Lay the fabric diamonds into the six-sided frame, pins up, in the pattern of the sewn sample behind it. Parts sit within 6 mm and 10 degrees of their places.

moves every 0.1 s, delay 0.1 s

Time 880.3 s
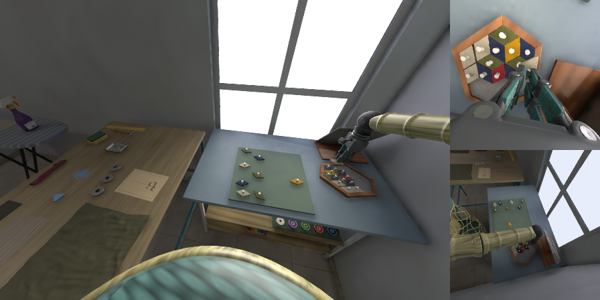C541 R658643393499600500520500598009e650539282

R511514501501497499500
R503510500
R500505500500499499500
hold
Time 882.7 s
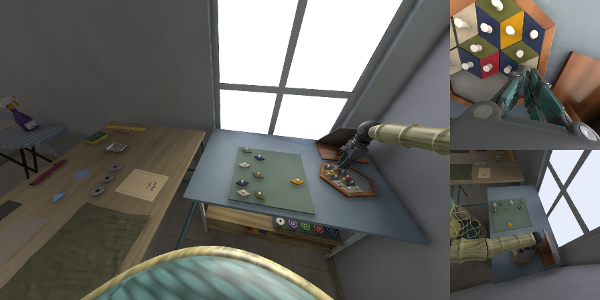C541 R664654393500600500514500599014e651546284

hold
hold
R499493500
R498486500
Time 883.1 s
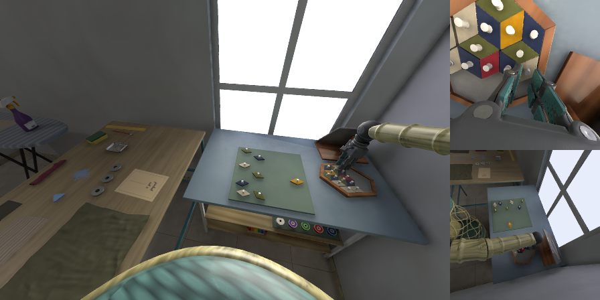C541 R663654393500600500514500599023e651546284

R492479497500498500500
R482477494500496500500
R468480489500495500500
R456488485500494500500
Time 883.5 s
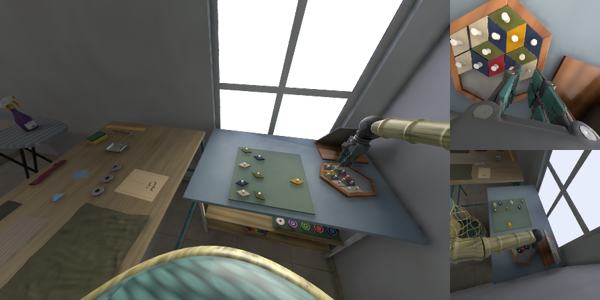C541 R660647392500600500511500599023e651540281

R451495483500494501500e497478492
R450498483499494501500
R450499483499493500500
R450500483500493500500
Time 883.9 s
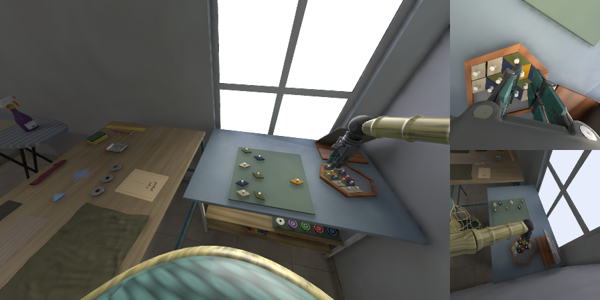C541 R639643385500600500502500600023e650530278

R450500482500494501500
R451500482499494501500
R451500483499493501500
R450500483500493501500e487486507
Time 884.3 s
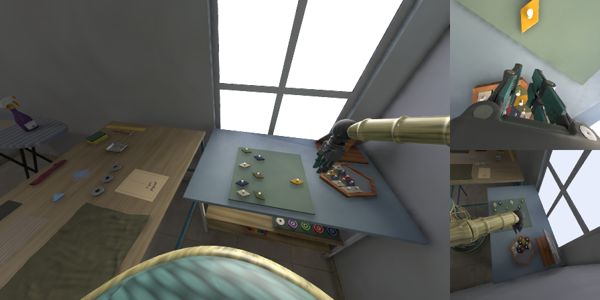C541 R618643377501600500492500600023e647524277

R450500483500494500500e486486508
R450499483499494500500e486488509
R450500483499494501500
R450499483500493501500
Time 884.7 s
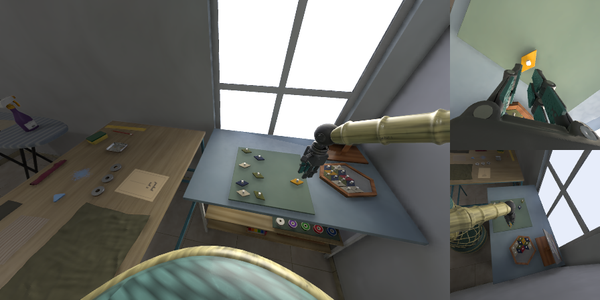C541 R596644369501600500482500598023e641518281

R450499483500493500500
R450500483500494500500
R451500483500494501500
R451500483499493501500e478491515
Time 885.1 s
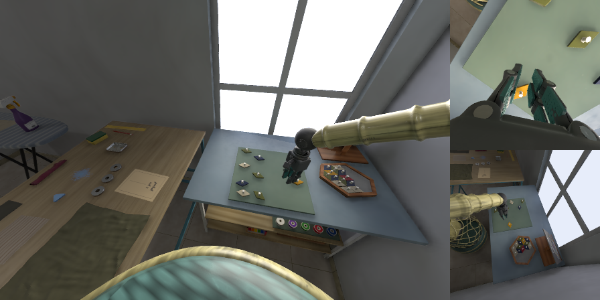C541 R573644362501600500472500596023e633513286

R451501483499493500500
R452503484500494500500
R460507487500494501500
R473511490500495501500
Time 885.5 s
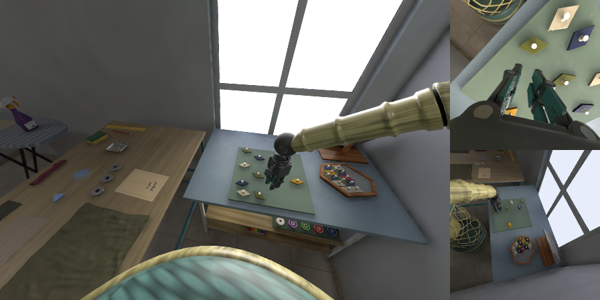C541 R552644354501600500463500593023e622509294

R485512494500496501500
R493510498
R497505500
hold
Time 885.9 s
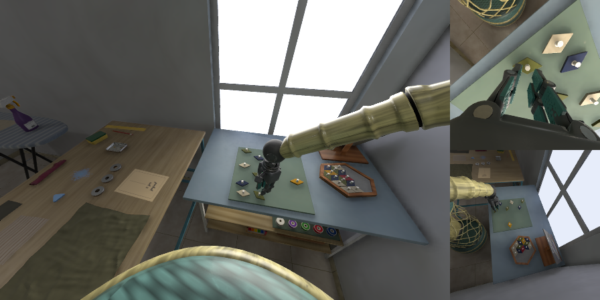C541 R544649351500600500457500590023e617511299

R500500500
hold
R501500500
hold
R501500500
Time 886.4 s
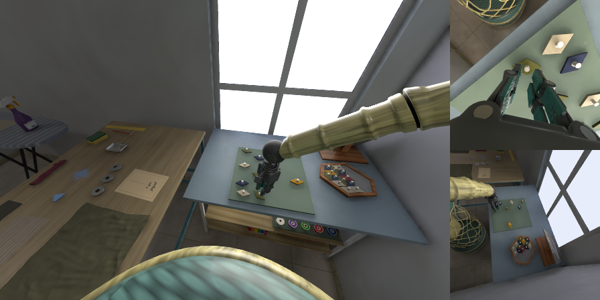C541 R543649351500600500457500590023e617512299

R501500500
hold
R500500500
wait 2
R499505500
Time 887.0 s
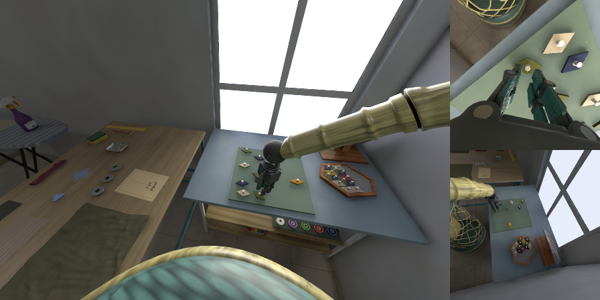C541 R544650351500600500457500590023e618512299

R498511500
R499513500
R500511501e494503506
R500507500e495501504
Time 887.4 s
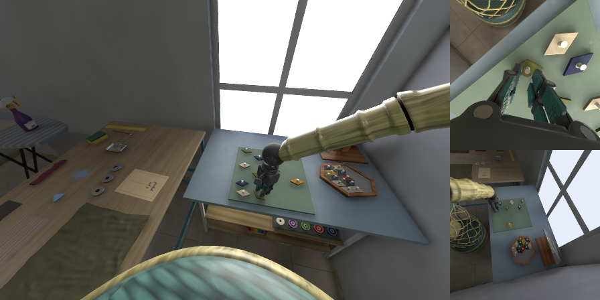C541 R544653351500600500457500590023e617514301

R499503500
hold
hold
R500500499500500500477
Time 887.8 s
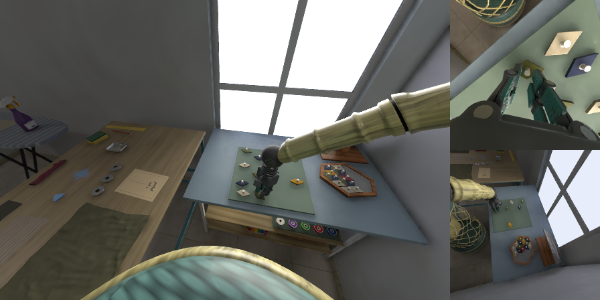C541 R543655352500600500457500590023e616514302

hold
R500500500
hold
R500499500
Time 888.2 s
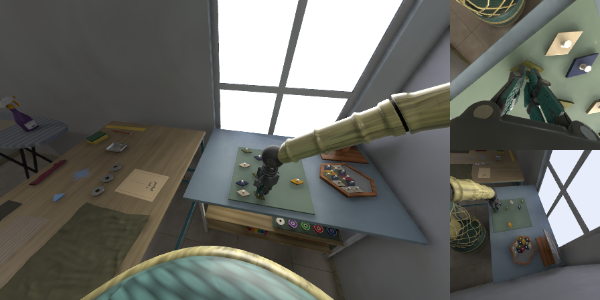C541 R544655351500600500457500590009e616514302

R500493500
R500486500
R505478500500502500500
R513473501500504500500
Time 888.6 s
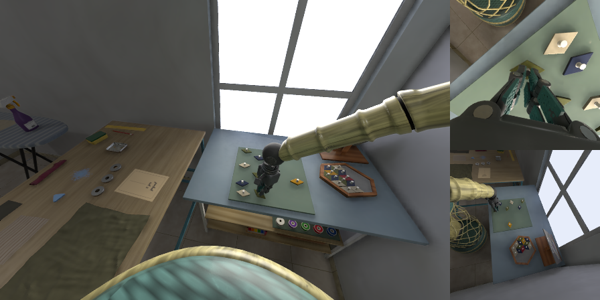C541 R544651351500600500457500590009e616513301

R528475502499506500500
R541481503499507500500
R548489504500507500500e528497472
R550496504500507499500e525500475
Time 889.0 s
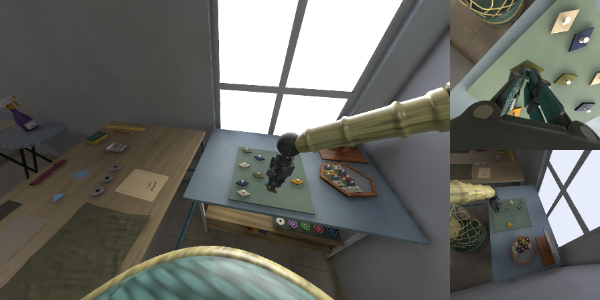C541 R558641353499600500466500594009e626509290

R549499505500507499500e524503477
R551500504500507499500e524505477
R552500504500508500500e523505477
R551500504500508500500e521506478
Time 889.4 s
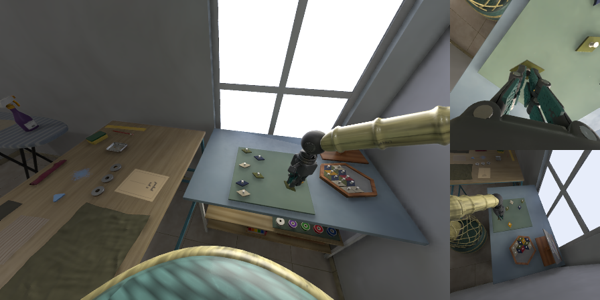C541 R581641354500600500477500597009e637510279

R550500504500507499500
R550500504500507499500
R550500504500507499500
R550500504500507499500
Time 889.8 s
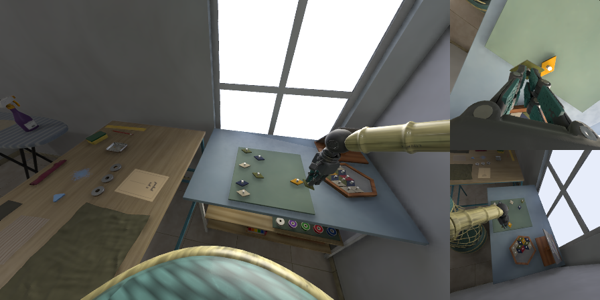C541 R603641356500600500488500599009e647514269

R550500505500507499500
R550500504500508500500
R550500504500508500500e512508486
R550500504500507499500e509507489
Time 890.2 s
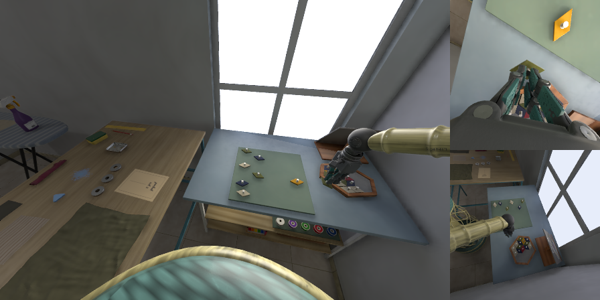C541 R626641358499600500500500600009e654519261

R550500505500507499500e509509490
R550500504500507499500e509510491
R550500504500507499500e509511492
R549501504500507499500e508511494
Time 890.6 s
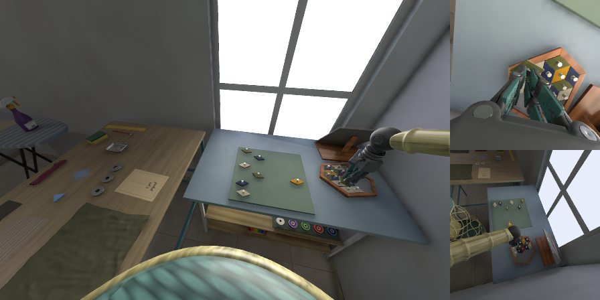C541 R648641359500600499510501599009e659523256

R549504504500507499500e507513497
R547508504500507499500e506515500
R535513503501507500500e504513503
R523516502501506499500e502510505
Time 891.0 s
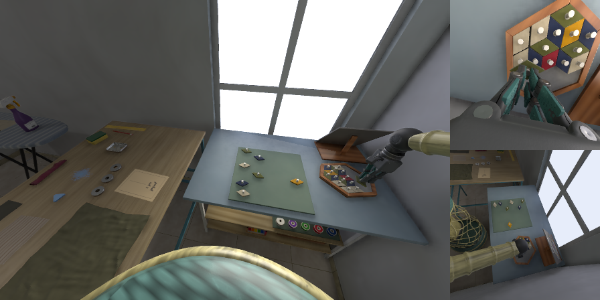C541 R669644361499600499521501598009e662529254

R512514502500504499500
R503511500500502499500
R500506500
hold
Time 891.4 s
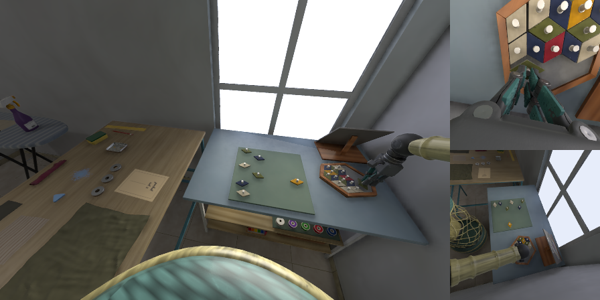C541 R674650361500600500527500596009e663533256

hold
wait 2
R499499500
R498499500500501500500
R498499501
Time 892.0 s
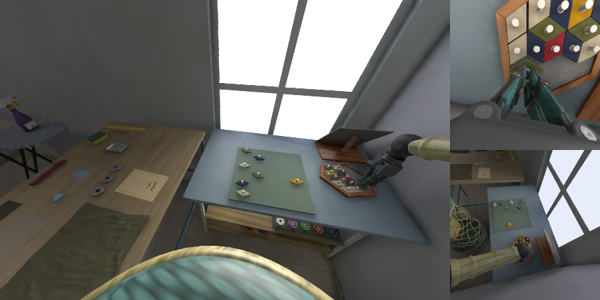C541 R674650361500600500527500596009e663534257

hold
R499499500
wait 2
R499503500
R499507500500499500500
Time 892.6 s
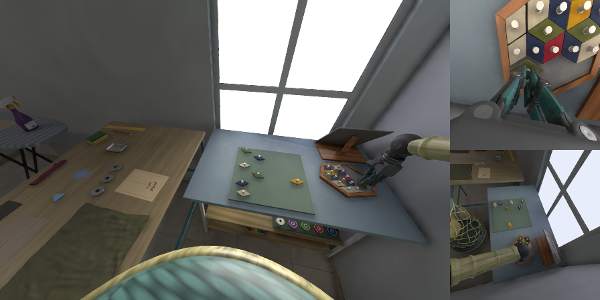C541 R674650361500600500527500596009e663533257

R499509500
R499509500
R497506500
R495503500
